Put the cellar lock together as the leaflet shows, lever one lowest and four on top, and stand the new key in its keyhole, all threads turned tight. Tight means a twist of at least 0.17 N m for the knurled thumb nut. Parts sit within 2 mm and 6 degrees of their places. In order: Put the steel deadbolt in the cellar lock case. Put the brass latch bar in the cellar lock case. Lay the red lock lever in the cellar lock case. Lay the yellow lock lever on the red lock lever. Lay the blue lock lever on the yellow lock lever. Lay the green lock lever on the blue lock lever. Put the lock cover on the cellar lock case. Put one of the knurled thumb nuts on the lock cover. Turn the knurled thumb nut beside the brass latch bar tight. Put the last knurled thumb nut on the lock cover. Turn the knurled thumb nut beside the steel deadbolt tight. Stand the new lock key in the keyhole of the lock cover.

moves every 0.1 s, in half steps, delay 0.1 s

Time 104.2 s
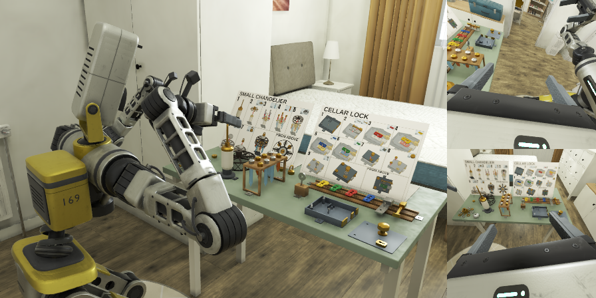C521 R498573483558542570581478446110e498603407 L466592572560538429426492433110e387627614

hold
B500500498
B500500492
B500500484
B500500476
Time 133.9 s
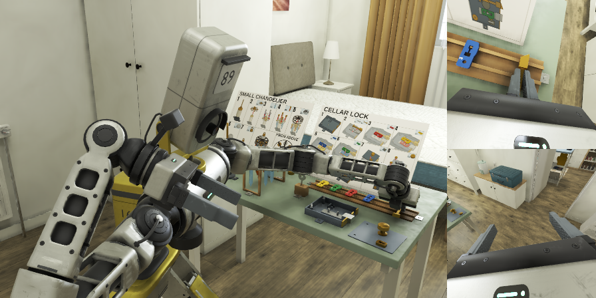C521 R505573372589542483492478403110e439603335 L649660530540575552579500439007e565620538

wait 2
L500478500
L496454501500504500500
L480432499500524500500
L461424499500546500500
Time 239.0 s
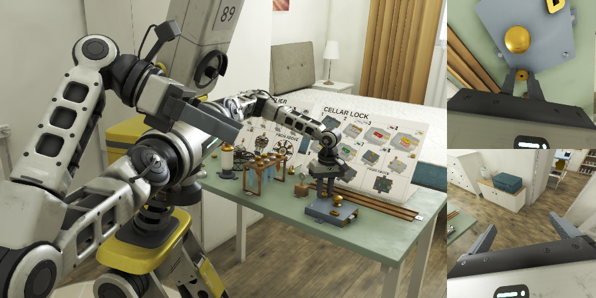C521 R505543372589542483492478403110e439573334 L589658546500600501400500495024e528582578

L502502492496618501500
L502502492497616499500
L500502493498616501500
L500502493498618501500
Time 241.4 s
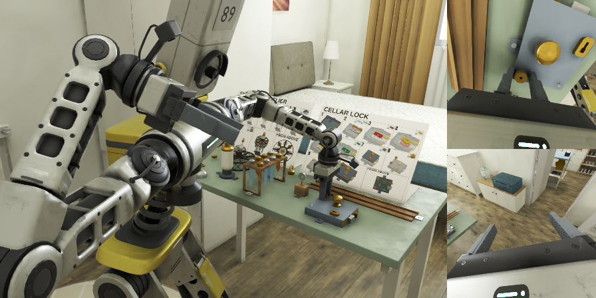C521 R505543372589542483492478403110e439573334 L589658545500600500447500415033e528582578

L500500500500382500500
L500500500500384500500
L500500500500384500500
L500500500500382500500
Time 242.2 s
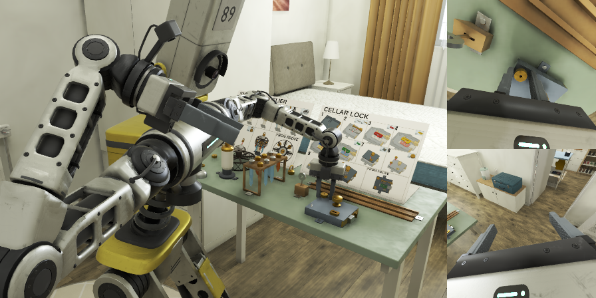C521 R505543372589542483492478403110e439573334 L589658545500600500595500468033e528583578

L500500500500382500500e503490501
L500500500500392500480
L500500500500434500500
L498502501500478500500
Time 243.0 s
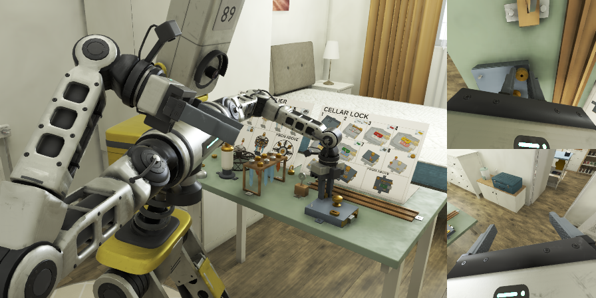C521 R505543372589542483492478403110e439573334 L589658545500600500590500544024e528581578

L501502502500614500500
L501502502500616500500
L503502501500616500500
L504502502500618500500
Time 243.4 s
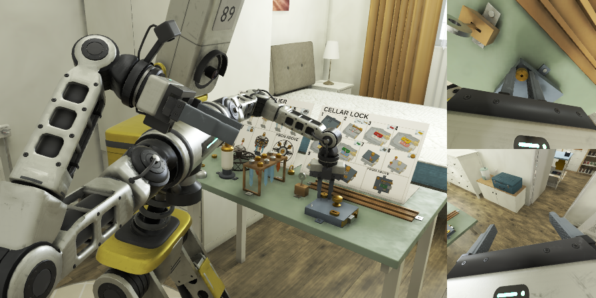C521 R505543372589542483492478403110e439573334 L588658545499600500587501451024e528581578

L506502501499618498500
L506502501499616498500
L507502500499616498500
L506502498499618498500
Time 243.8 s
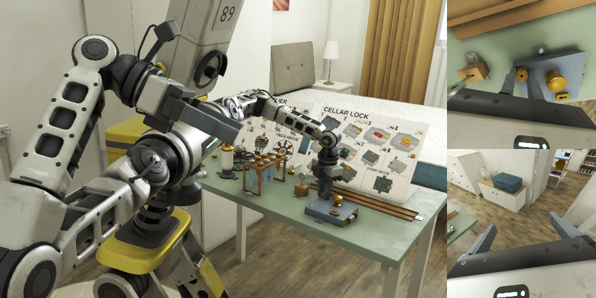C521 R505543372589542483492478403110e439573334 L588658546499600500528501404024e528581578

L508502497498618497500
L507502496498618497500
L507502496499618498500
L506502494499616498500
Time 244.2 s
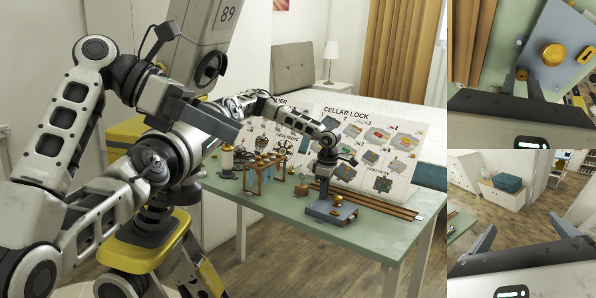C521 R505543372589542483492478403110e439573334 L588658546500600501442500419024e528581578

L504502495497616499500
L504502495497618499500
L504502495497618499500
L503502493497618499500
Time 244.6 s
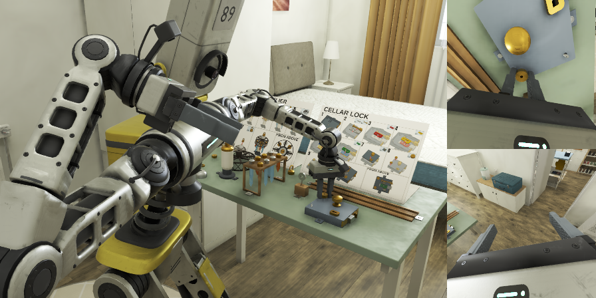C521 R505543372589542483492478403110e439573334 L589658546500600501400500495024e528581578

L503502493498618501500
L501502494498616501500
L501502494498616501500
L501502494498618501500
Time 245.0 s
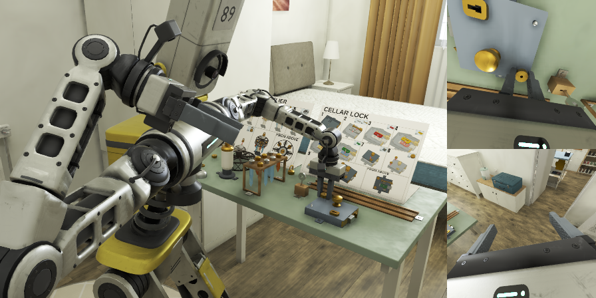C521 R505543372589542483492478403110e439573334 L589658546500600501433500574024e528581578

L501502494498618501500
L501502494498610501500
L501502494498570501500
hold
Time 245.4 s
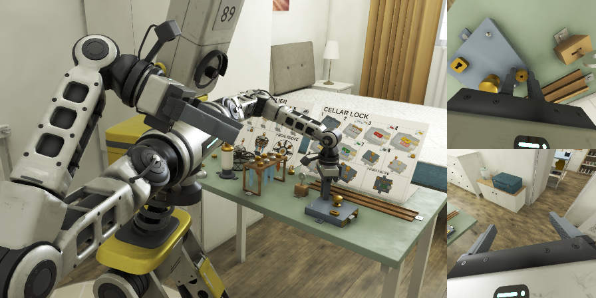C521 R505543372589542483492478403110e439573334 L589658546500600500508500600024e528581578

L499500496500506500500
hold
hold
L499502496500500500512
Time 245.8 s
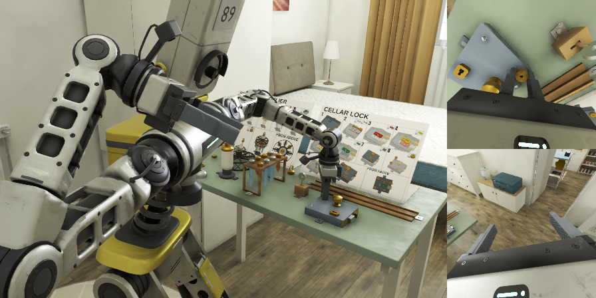C521 R505543372589542483492478403110e439573334 L589658546500600500514500599024e528582578

hold
hold
hold
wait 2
L500500500500450500497
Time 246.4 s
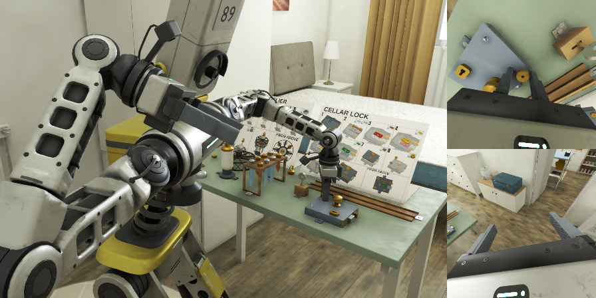C521 R505543372589542483492478403110e439573334 L589658545500600500514500599035e528582578

L500500500500400500500
L501502502500384500500
L501502502500392500481
L501500502500432500500
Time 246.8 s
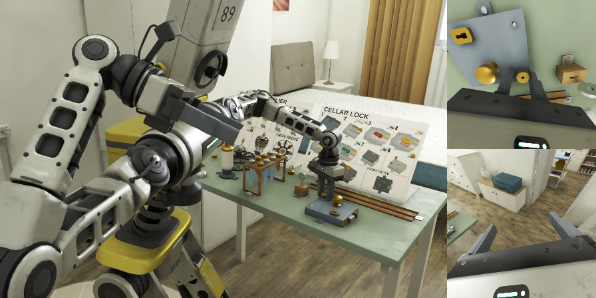C521 R505543372589542483492478403110e439573334 L588658546499600500447499585025e528582578

L502502496499476498500
hold
L502502496500508500500
L502502496498550501500
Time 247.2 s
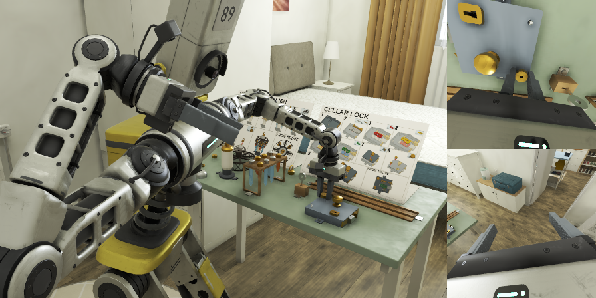C521 R505543372589542483492478403110e439573334 L589658546500600500431500573024e528581578

L502502496497596499500
L501502494497616499500
L502500496500614500500
L502500496500572500500
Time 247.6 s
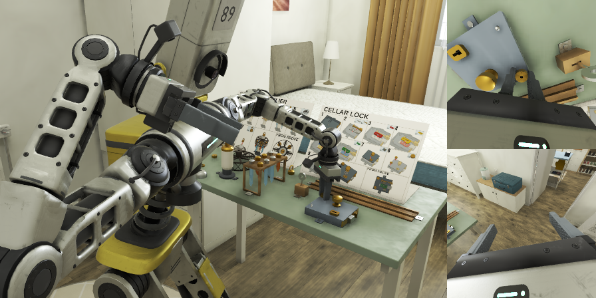C521 R505543372589542483492478403110e439573334 L589658546500600500492500600025e528581578

L502502496499526498500
hold
L502500496500504500500
hold
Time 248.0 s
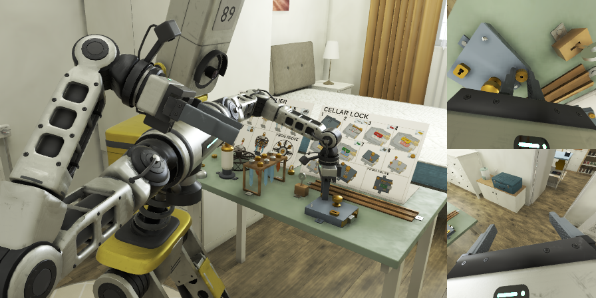C521 R505543372589542483492478403110e439573334 L589658546500600500513500599024e528581578

hold
L500500500500500500500
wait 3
L500500500500500500512
hold
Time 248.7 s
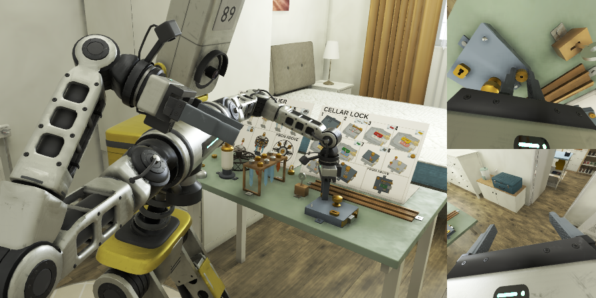C521 R505543372589542483492478403110e439573334 L589658546500600500513500599024e528581578

hold
hold
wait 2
L501482497500502500500
L502458496
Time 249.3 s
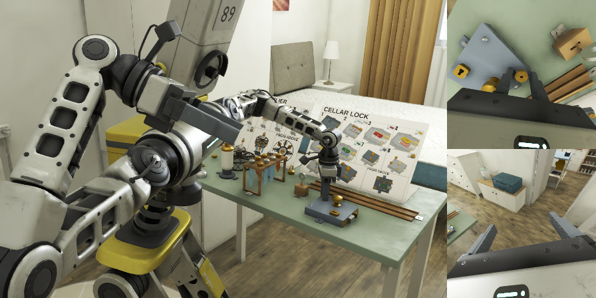C521 R505543372589542483492478403110e439573334 L589658546500600500513500599036e528581578

L501432497
L495412496
L486400490
L476398485
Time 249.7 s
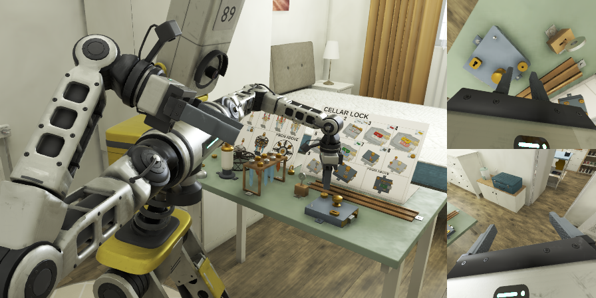C521 R505543372589542483492478403110e439573334 L588644545500600500513500599036e526576579

L466400477
L457406471
L449418466498500501500
L448432464
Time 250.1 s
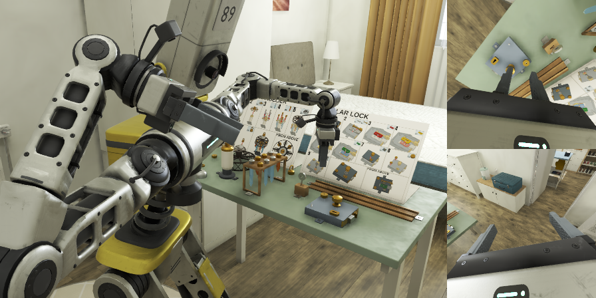C521 R505543372589542483492478403110e439573334 L581622540500600501514499599036e522567581

L453448468
L461462473
L472474480
L483484489
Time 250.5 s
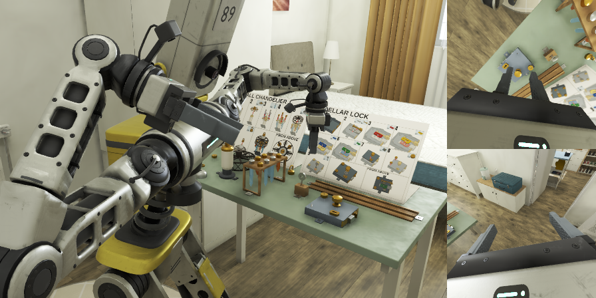C521 R505543372589542483492478403110e439573334 L571609533500600500514500599036e517561581

L492494495
hold
hold
hold
B500500504
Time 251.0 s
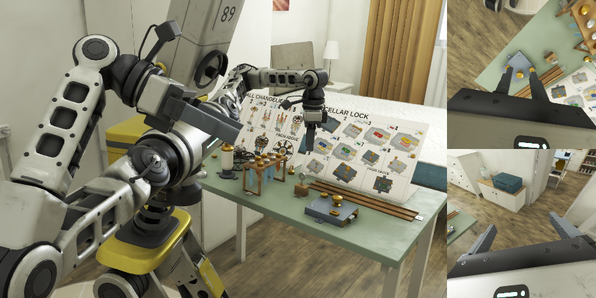C521 R505543372589542483492478403110e439573334 L568607532500600500514500599036e517561581

B500500515
B500500531
R501500502 B500500546
L499500503 B500500557
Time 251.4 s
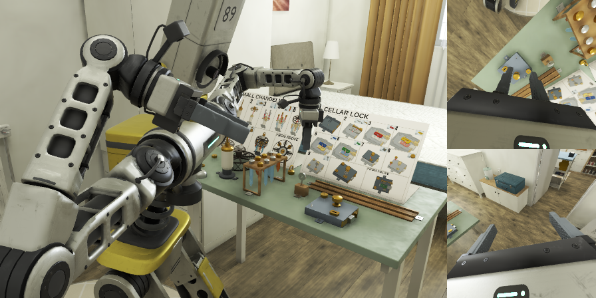C521 R509543373590542487496478403110e446573333 L565607536500600500509500600036e511561584

B500500564
R501500502 B500500567
B500500565
B500500559
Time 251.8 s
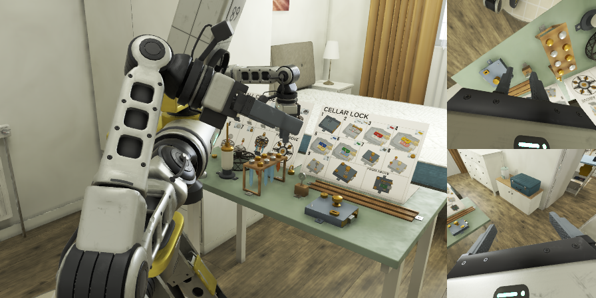C521 R526543383591542504515478404110e470573331 L549607554500600500490500599036e487561590

B500500550
R499500498 B500500537
B500500521
L502500499
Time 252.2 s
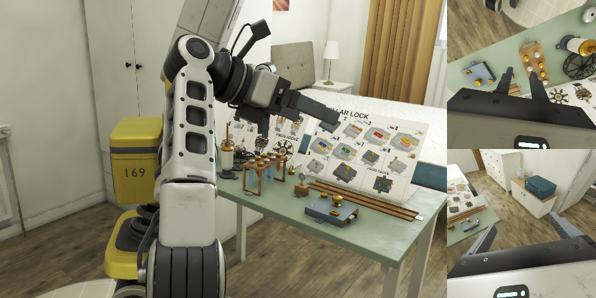C521 R537543394589542519530478407110e491572334 L534607566500600499474501597036e467561591

R499500498
hold
hold
hold
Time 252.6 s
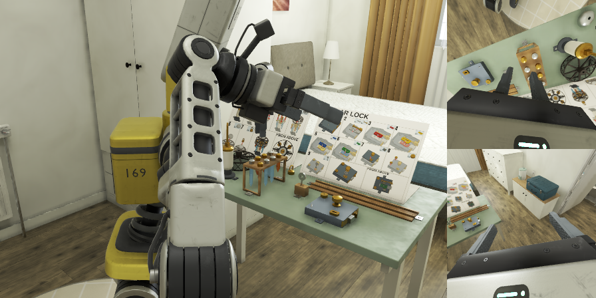C521 R538543394589542520531478408110e492573334 L533607566500600500473500596036e466561591

L495478503500498500504
L486454511500494500500
L461444532499480503500
L436448551497468507500
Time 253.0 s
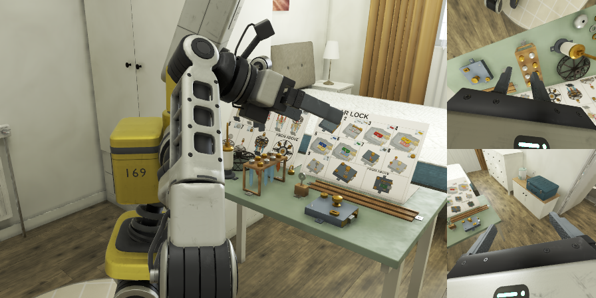C521 R538543394589542520531478408110e492573334 L530601568500600499469500595040e464559591

L418458565497460507500
L413470571497456507500
L413480576495454508500
L417490578495454508500
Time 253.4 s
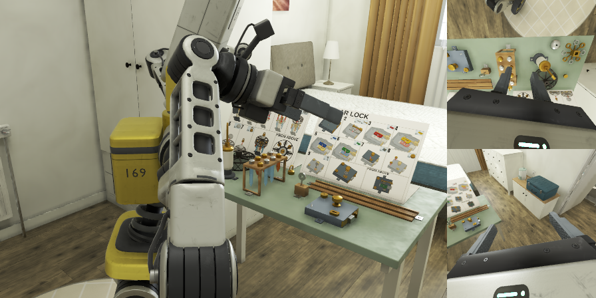C521 R538543394589542520531478408110e492573334 L512592583496600496441501581040e445548581

L423506583498454504500
L432522590499454503500
L446540593499456503500
L460554593501458502500
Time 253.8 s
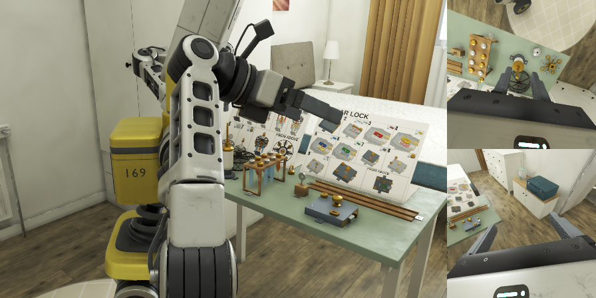C521 R538543394589542520531478408110e492573334 L496595602496600491416501555040e435546574

L472568592503460501500
L482576590506462501500
L490582588506466501500
L495586584506470501500
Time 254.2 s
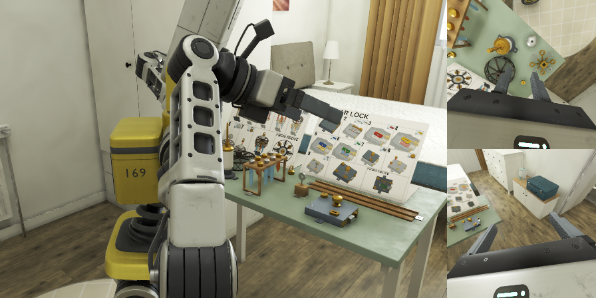C521 R538543394589542520531478408110e492573334 L490612624499600491403501524040e439551579

L500588581507472500500
L502590580507472500500
L502590580507472500500
L504592579508472502500
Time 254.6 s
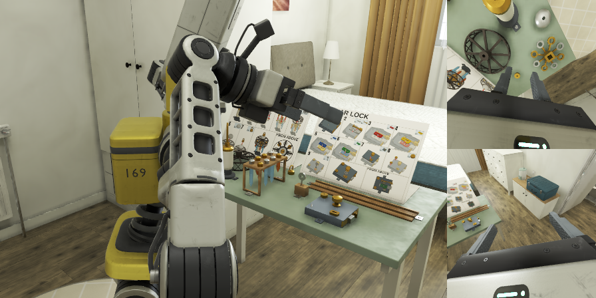C521 R538543394589542520531478408110e493573334 L489629640500600494400501505040e446557585

L505590573508474502500
L504586564506478501500
L504576547504484499500
L505566530504490499500
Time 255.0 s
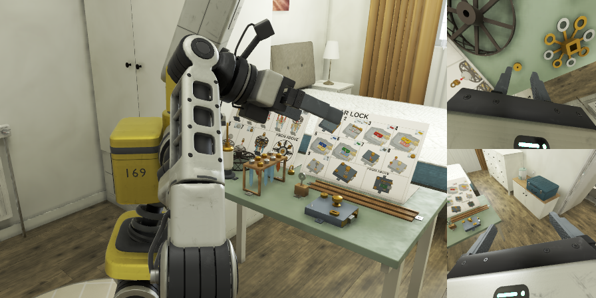C521 R538543394589542520531478408110e493573334 L489647655500600498401500486040e461569592

L504548517504494502500
L503530508
L501514502
hold
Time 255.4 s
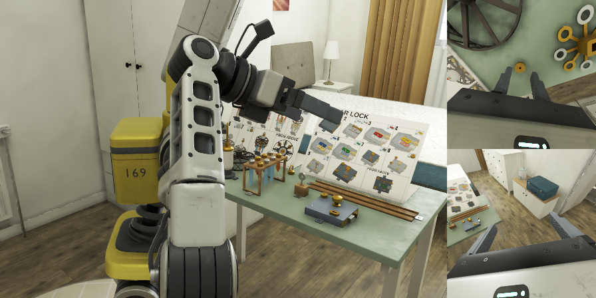C521 R538543394589542520531478408110e492573334 L490656658500600500402500482040e470576593

hold
hold
hold
L503520501
L504540502
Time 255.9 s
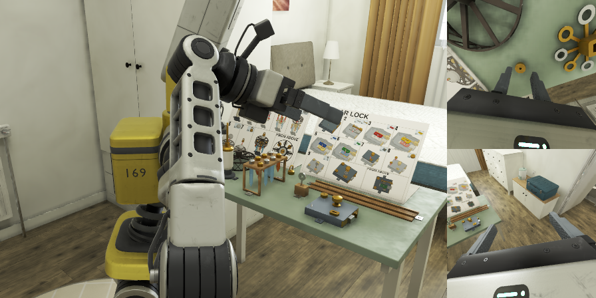C521 R538543394589542520531478408110e492573334 L490657658500600500402500482040e471576593

L504540502
L501526502
L501512502
hold
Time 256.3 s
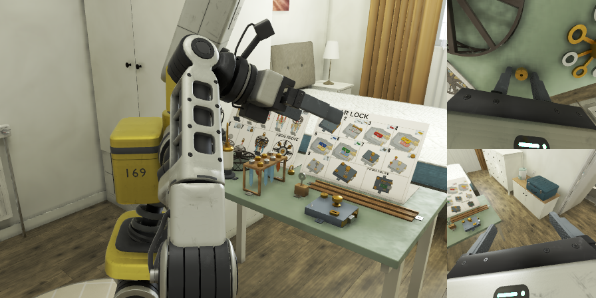C521 R538543394589542520531478408110e492573334 L490664658500600500402500482040e477582593

L500502500
hold
L500500500500500500475
hold
hold
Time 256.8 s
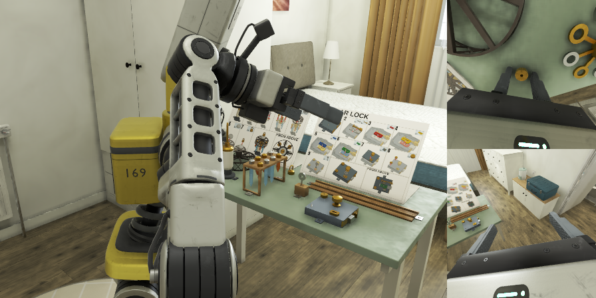C521 R538543394589542520531478408110e492573334 L490665658500600500402500482026e477582593

hold
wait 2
L504480499500498500500
L514456496499494498500
L542440492497484499500
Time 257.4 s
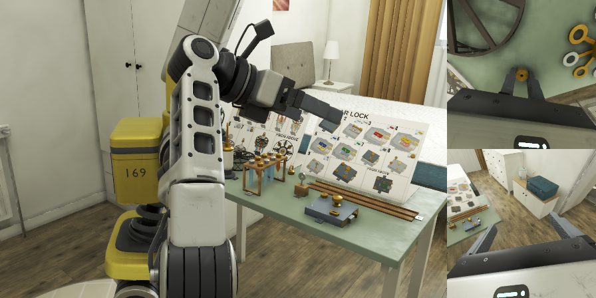C521 R538543394589542520531478408110e492573334 L491663658500600500402500482024e476581593

L572434486497472499500
L590434484497464499500
L596432486497462499500
L599434483496460498500
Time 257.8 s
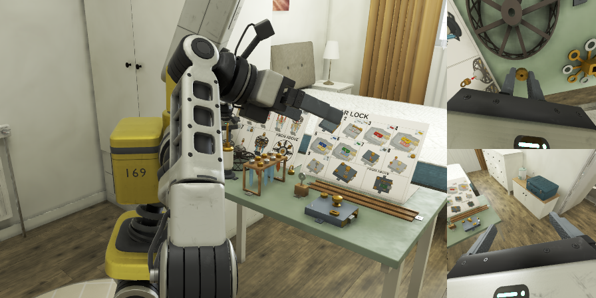C521 R538543394589542519531478408110e492573334 L505649656501600498407500463024e474577593

L597436480496458498500
L597440470499454498500
L596446457499448498500
L591458438499442498500
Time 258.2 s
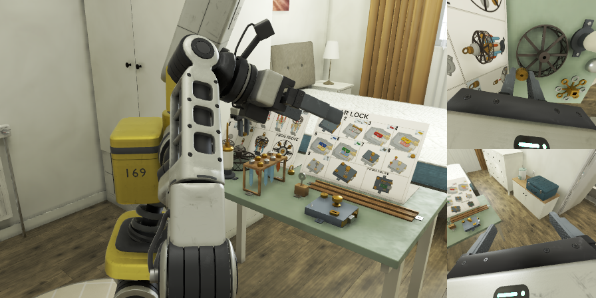C521 R538543394589542519531478408110e492573334 L526634651503600497424500435024e484577593

L584468424499436498500
L572478413499432498500
L564486404497430499500
L557496396497428499500
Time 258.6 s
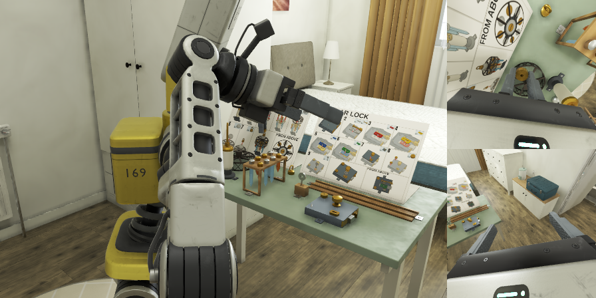C521 R538543394589542519531478408110e492573334 L544626635505600499462501407024e484576593

L550502394498428501500
L542508392498430501500
Re498500501 L537512388498432501500e512496500
L534516387498432501500
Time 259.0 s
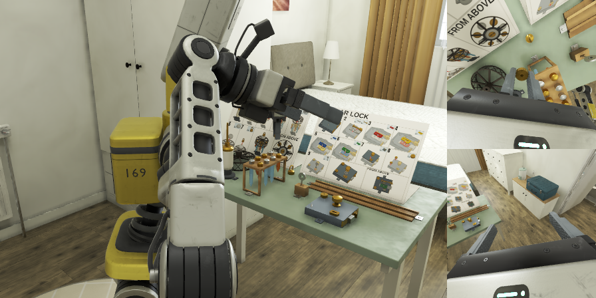C521 R538543394589542520531478408110e492573334 L556626612504600502515501401024e483576593

L531516387498432501500
L527520387497432502500
L524520387498432501500
L524522387498432501500
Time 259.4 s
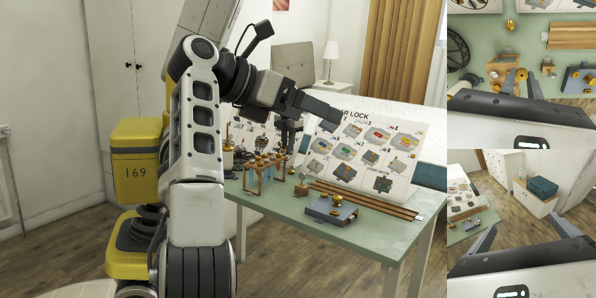C521 R538543394589542520531478408110e492573334 L563630587502600503562501421024e489576592

L524520387497434499500e555504486
L524520387497434499500
L524520387497434499500
L524522387497434502500
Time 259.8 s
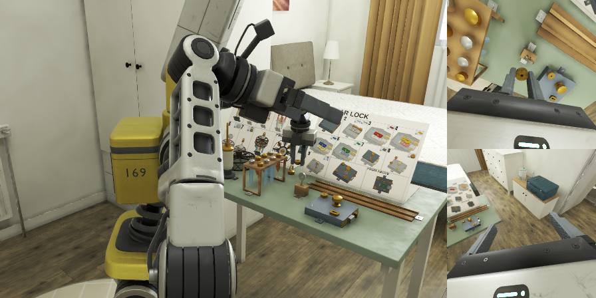C521 R538543394589542520531478408110e492573334 L568635561501600503592500461024e501578589

L525524388496434501500
L523532397497438499500
L519542409497446499500
L513550436499462498500e540518469
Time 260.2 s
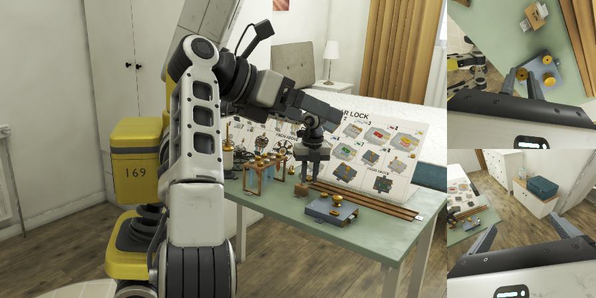C521 R538543394589542520531478408110e492573334 L573641537500600501600500509024e516582581

L508554464500478500500
L505542485500490500500
L501528494
L500512500
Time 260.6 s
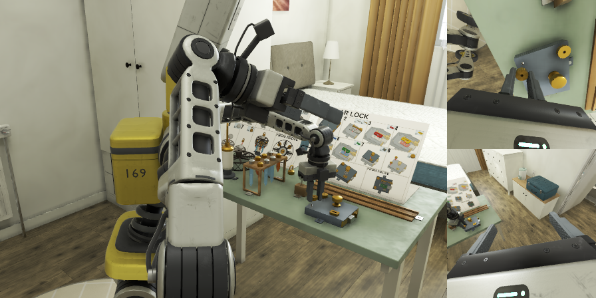C521 R538543394589542520531478408110e492573334 L575651527499600501596500529024e523587575

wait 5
L500500500
hold
hold
L499500503
L499502506
